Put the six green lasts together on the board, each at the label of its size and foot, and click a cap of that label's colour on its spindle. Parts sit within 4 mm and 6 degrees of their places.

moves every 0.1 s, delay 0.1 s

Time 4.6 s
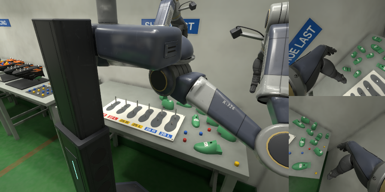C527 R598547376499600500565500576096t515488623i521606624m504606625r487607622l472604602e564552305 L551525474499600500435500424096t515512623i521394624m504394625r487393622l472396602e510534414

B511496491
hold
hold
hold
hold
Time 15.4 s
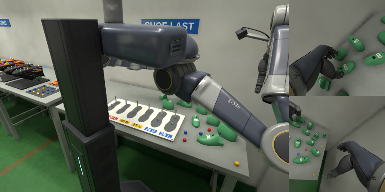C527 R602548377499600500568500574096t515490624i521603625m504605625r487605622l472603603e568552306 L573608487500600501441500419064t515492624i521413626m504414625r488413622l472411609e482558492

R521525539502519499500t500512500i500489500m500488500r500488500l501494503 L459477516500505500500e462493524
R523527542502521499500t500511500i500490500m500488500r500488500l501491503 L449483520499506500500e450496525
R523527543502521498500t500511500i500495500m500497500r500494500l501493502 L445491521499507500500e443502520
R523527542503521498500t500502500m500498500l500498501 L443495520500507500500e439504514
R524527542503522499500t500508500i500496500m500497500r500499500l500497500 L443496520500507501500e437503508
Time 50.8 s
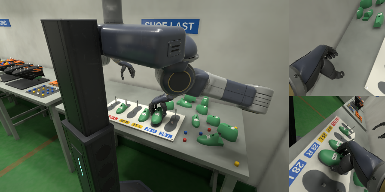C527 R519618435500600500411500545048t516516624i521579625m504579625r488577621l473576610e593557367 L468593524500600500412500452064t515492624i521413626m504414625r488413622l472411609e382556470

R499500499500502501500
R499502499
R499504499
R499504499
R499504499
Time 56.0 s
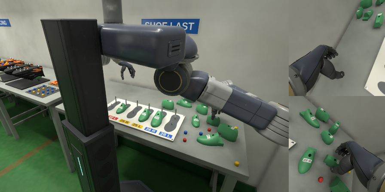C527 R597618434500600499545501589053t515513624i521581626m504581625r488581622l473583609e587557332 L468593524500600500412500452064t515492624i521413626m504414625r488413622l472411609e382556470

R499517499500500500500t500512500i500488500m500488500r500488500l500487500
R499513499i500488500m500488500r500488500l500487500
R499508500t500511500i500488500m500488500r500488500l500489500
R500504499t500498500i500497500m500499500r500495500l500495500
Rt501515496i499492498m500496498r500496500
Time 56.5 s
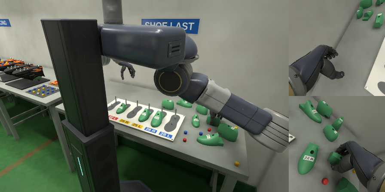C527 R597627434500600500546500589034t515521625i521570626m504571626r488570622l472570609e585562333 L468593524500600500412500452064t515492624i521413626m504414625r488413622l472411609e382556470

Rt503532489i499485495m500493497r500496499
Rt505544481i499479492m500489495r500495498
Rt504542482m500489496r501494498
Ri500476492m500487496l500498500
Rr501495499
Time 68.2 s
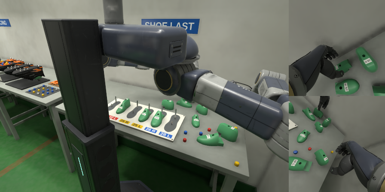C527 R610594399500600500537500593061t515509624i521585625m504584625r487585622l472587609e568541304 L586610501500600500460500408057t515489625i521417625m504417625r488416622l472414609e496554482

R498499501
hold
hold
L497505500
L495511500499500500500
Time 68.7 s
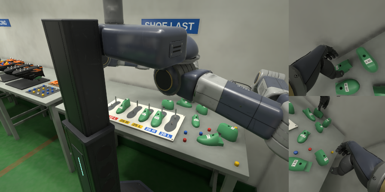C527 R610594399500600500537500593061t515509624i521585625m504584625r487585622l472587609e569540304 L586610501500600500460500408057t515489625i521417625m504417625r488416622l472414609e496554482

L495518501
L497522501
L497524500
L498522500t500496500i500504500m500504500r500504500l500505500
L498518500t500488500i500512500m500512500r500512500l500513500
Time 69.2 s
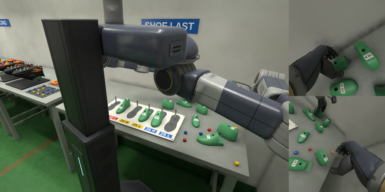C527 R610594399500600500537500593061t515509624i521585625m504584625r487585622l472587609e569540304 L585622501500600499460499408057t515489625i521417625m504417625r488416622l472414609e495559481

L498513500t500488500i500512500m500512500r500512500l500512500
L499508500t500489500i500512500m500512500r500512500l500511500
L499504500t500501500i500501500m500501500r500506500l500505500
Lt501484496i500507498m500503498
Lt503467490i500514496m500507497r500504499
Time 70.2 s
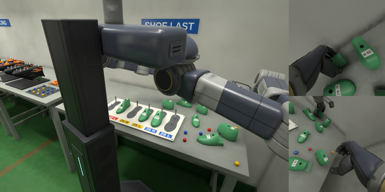C527 R610594399500600500537500593061t515509624i521585625m504584625r487585622l472587609e569540304 L585627501500600500460500409036t517478624i520428625m503428625r487431621l472431609e496561479

L497489500t501460484i501524493m501513496e500493504
L498477500t501462485i501523493r501505499e499489507
L498462500t500463486i500522493m500512496e498484510
L496452498500502500500t500465487i500521494e496481513
L486452493500509500500t500466488i500520495m501511497
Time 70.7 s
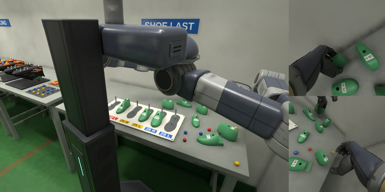C527 R610594399500600500537500593061t515509624i521585625m504584625r487585622l472587609e569541304 L585615501500600500459500409036t516479624i521428625m504428625r488431622l472432609e495557482

L473459486500517500500m501511497
L460473481500524500500i499519495
L452485477499529500500t500467489e447505532
L448494474499531501500t499468489e443506527
L447498473500532500500e443508520
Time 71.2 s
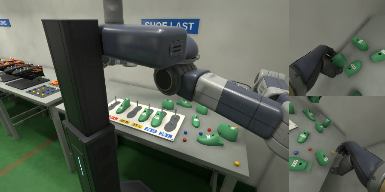C527 R610594399500600500537500593061t515509624i521585625m504584625r487585622l472587609e569540304 L567600491500600500427500432036t516479624i521428626m504427625r488431622l472432609e475554497

L448500473500532500500e444508514
L448501473499532501500e446506509
L448500473499532501500e447503505
L448500473499532500500e449500501
L449500473499532500500e450499498
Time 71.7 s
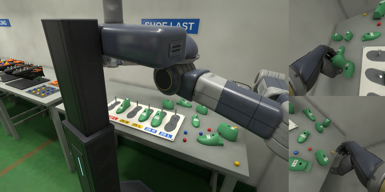C527 R610594399500600500537500593061t515509624i521585625m504584625r487585622l472587609e569540304 L539599476500600501401500485036t515479624i521428625m504427625r488431622l472432609e444557504

L449501473499531500500e453497495
L449503473499531501500
L451505474499530501500
L460508479499523500500
L472511485499514500500
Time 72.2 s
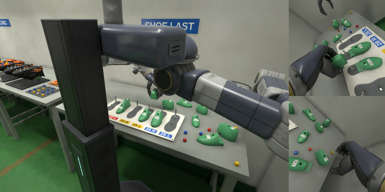C527 R610594399500600500537500593061t515509624i521585625m504584625r487585622l472587609e569541304 L513601462500600501408499540036t515479624i521428625m504427625r488431622l472432609e419556500

L484511492
L493508496500502500500
L498505499
hold
L499500500
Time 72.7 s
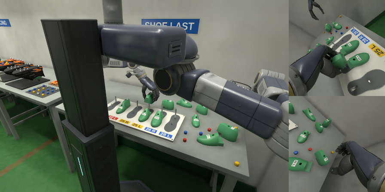C527 R610594399500600500537500593061t515509624i521585625m504584625r487585622l472587609e569541304 L507606458500600500412500548036t515479624i521428625m504427625r488431622l472432609e412559496

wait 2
L499500500
L499501500500499500500e500498501
L498503500e499498500
L498504499
L499504500
L499504500
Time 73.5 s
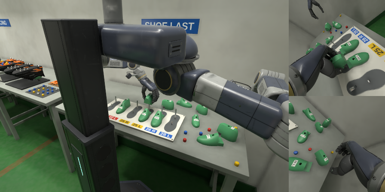C527 R610594399500600500537500593061t515509624i521585625m504584625r487585622l472587609e569540304 L507607458500600500412500547036t515479624i521428625m504427625r488431622l472432609e411559496

L499505500
L499505499
L499504499
L499504500
L499504500
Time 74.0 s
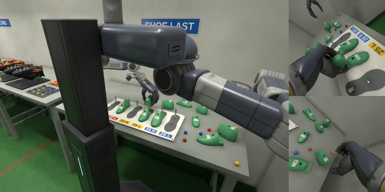C527 R610594399500600500537500593061t515509624i521585625m504584625r487585622l472587609e569540304 L507610458500600500412500547036t515479624i521428625m504427625r488431622l472432609e411560495

L499505500t499469490i500518495
L499505500
L499504499
L499504499
L499504500
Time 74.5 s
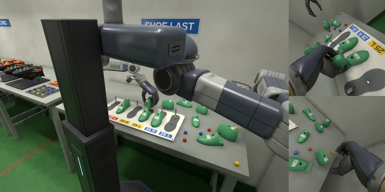C527 R610594399500600500537500593061t515509624i521585625m504584625r487585622l472587609e569540304 L507613458500600500412500547036t514479624i521429625m504428625r488430622l472432609e411562494

L499504500
L499505499t501467490
L499505499
L499504500
L499504500
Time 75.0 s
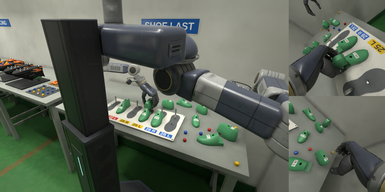C527 R610594399500600500537500593061t515509624i521585625m504584625r487585622l472587609e569540304 L507616458500600500412500547036t514480624i521429625m504428625r488430622l472432609e411563494

L499505500
L499505500
L499504500
L499504499
L499504499
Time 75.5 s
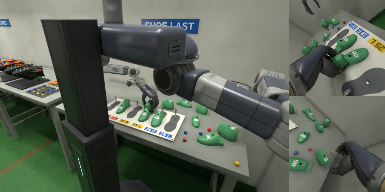C527 R610594399500600500537500593061t515509624i521585625m504584625r487585622l472587609e569540304 L507619459500600500412500547036t514480624i521429625m504428625r488430622l472432609e410564493

L499504500
L499505500
L499505500
L499504500
L499504500
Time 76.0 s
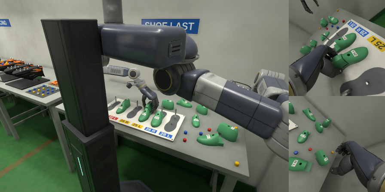C527 R610594399500600500537500593061t515509624i521585625m504584625r487585622l472587609e569540304 L507621458500600500412500547036t514480624i521429625m504428625r488430622l472432609e410566492

L499505499
L499503499
L499501500
Lt502467490
hold
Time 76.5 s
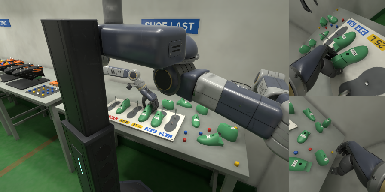C527 R610594399500600500537500593061t515509624i521585625m504584625r487585622l472587609e569540304 L507624459500600500412500547036t514480625i521429625m504428625r488430622l472432609e410567492

hold
hold
hold
L499500499
L500501499
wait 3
L499500500t501483496i500509498m500505498r500503499
Lt500499500i500501500m500501500r500501500
L498499500t500501500i500498500m500498500r500498500l500498500
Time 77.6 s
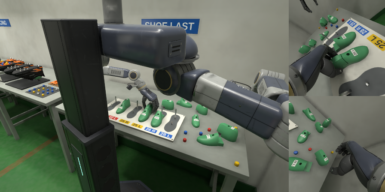C527 R610594399500600500537500593061t515509624i521585625m504584625r487585622l472587609e569540304 L507624458500600500412500547037t515480625i521429625m504428625r488431622l472432609e411567492

L498497500t500502500i500497500m500497500r500497500l500497500
L499490500t500503500i500496500m500496500r500495500l500495500
L499479499t500508499i500493500m500493500r500491500l500488500
L499467499t500507500i500493500r500491500l501490500e503484509
L501460498500501500500t500492500i500505500m500505500r500505500l500503500e507480512
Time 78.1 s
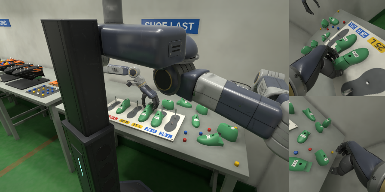C527 R610594399500600500537500593061t515509624i521585625m504584625r487585622l472587609e569540304 L507617458500600500412500547050t515487624i521422625m504421626r487423622l472423609e411565493

L508463486499506500500t500492500i500505500r500505500l500504500e523485515
L517471473499512500500i500505500m500505500r500506500l500504500e541490519
L524482462500518500500t500495500i500505500m500505500r500504500l500503500e558494519
L529491456500522500500e569498513
L530497453500523500500t500496500l500502500e574500505
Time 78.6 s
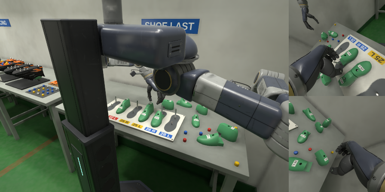C527 R610594399500600500537500593061t515509624i521585625m504584625r487585622l472587609e569541304 L514602448500600500421500561038t515480624i521427625m504427626r487428622l472426609e427558502

L530499452500523500500t500493499i500504499m500503499e573501497
L529499452500524499500t500499500i500501500m500501500e571502488
L529500452499524499500e568500481
L529501452499523499500m500499500e565499474
L529501453500523499500t500501500e562499467
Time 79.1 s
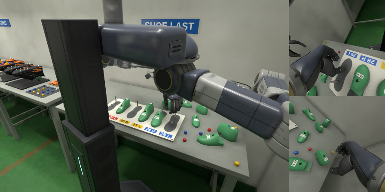C527 R610594399500600500537500593061t515509624i521585625m504584625r487585622l472587609e569540304 L534602420499600500460500591029t515475624i521431625m504431625r487430622l472428609e467557500

L528505454500523499500e556501462
L526509457499521500500e548503459
L519514467499514500500e532505467
L511517480500507499500
L504514491500503499500
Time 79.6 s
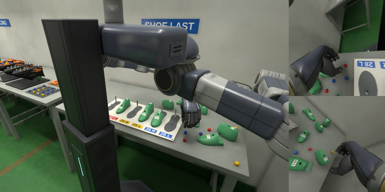C527 R610594399500600500537500593061t515509624i521585625m504584625r487585622l472587609e569540304 L548607399498600500494500600030t515476624i521431625m504431625r487430622l472428609e495558481

L501509497
hold
L499502500
hold
hold
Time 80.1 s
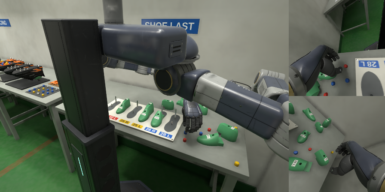C527 R610594399500600500537500593061t515509624i521585625m504584625r487585622l472587609e569540304 L549611398499600500495500600030t515476624i521431625m504431625r487430622l472428609e497560478

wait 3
L498499500
hold
hold
L499505501500500499500
L499512501
L499519501500500499500
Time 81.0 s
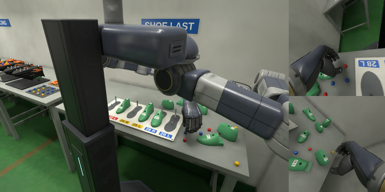C527 R610594399500600500537500593061t515509624i521585625m504584625r487585622l472587609e569540304 L549611398500600500495500600030t515476624i521431625m504431625r487430622l472428609e497561478

L499523501
L498525500e497511496
L498524500t500496500i500505500m500504500r500505500l500504500e498509496
L499519500t500489500i500511500m500511500r500511500l500511500e498507497
L499514500t500495499i500502499m500501500r500506500l500506500
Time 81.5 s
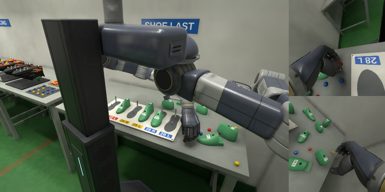C527 R610594399500600500537500593061t515509624i521585625m504584625r487585622l472587609e569540304 L549625398500600500495500600026t515474624i521434626m504433625r487433622l472430609e495566476

L499508500t500498500i500503500m500502500r500503499
L498504500t500498500i500502500m500502500r500503499l500503500
Lt500495499i500505499r500503500
L499500500t500498500i500503500
Lt500498500i500502500r500504500l501505500
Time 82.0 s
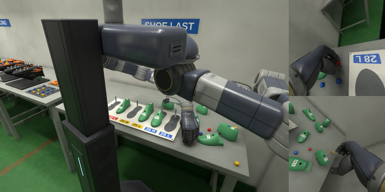C527 R610594399500600500537500593061t515509624i521585625m504584625r487585622l472587609e569540304 L549628398500600500495500600012t515467624i521441625m504439625r487441622l472439610e494568476

Lt501494498i500504499m500502499
Lt501494498i500503499m500501499
hold
Lt500494498i499503499m500502499
Lt500493498i499504498m500503499
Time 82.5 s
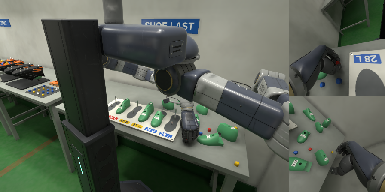C527 R610594399500600500537500593061t515509624i521585625m504584625r487585622l472587609e569540304 L549628398500600500495500600010t515465623i521441625m504439625r487444621l473443610e494568475

hold
L499498500t501493498i500505499
L499489500t501492498
L498477500i500505499
L498465500i500506498m500504499r500501500
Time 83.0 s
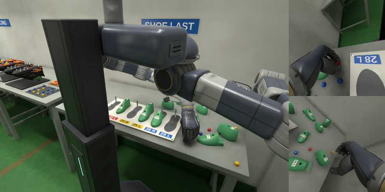C527 R610594399500600500537500593061t515509624i521585625m504584625r487585622l472587609e569540304 L549627398500600500495500600009t515465623i521442625m504439625r487444621l473443610e494568476

L498457501t500491498l500501500e505479508
L492455508500498500500m500505498e499477515
L482458516500495500500t501491497r500501500e488481523
L471468528500492500500t501490497m501506498e473488532
L463480537500491500500t501489496i499506498e459495537
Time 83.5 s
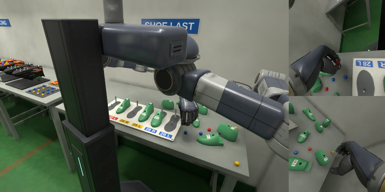C527 R610594399500600500537500593061t515509624i521585625m504584625r487585622l472587609e569540304 L544603403501600500490500599008t515464624i522443625m503439625r487446621l473444610e493558483

L458491541500490500500e449502535
L457497542500489501500e441503532
L457500542500489501500e436503526
L457500542500490501500e431503520
L456500543500490501500e426503512
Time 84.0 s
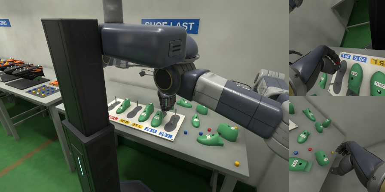C527 R610594399500600500537500593061t515509624i521585625m504584625r487585622l472587609e569540304 L524599423501600500472500596007t515463623i521443625m504439626r487446621l473444610e463558501

L456500543500489501500e422502504
L457501543500489500500e420499495
L457501543500490500500
L457500543501490501500
L457500543501490501500
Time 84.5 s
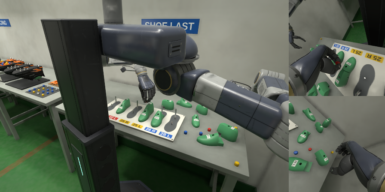C527 R610594399500600500537500593061t515509624i521585625m504584625r487585622l472587609e569541304 L497599448501600500452501587008t515463623i521443625m504439626r487446621l473444610e419558499

L457501543500490501500e436494463
L457502543500490501500e445493460
L459507542500490500500e456496459
L462512539500491500500m501507497e467499463
L472517528500494501500e481502475
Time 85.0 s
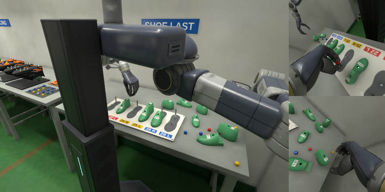C527 R610594399500600500537500593061t515509624i521585625m504584625r487585622l472587609e569541304 L474602470501600500435501576008t515463623i521443625m504439626r487446621l473444610e387557477

L483519517500497501500e492504486
L492516508
L497510503
L499505500501500500500
hold
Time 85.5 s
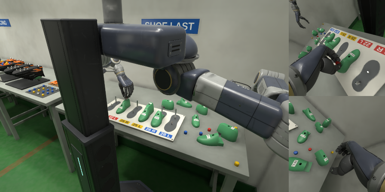C527 R610594399500600500537500593061t515509624i521585625m504584625r487585622l472587609e569540304 L467609477500600500432500574008t515464624i521443625m504439626r487446621l473444610e382559469

L500500499
hold
hold
hold
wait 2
L499500499
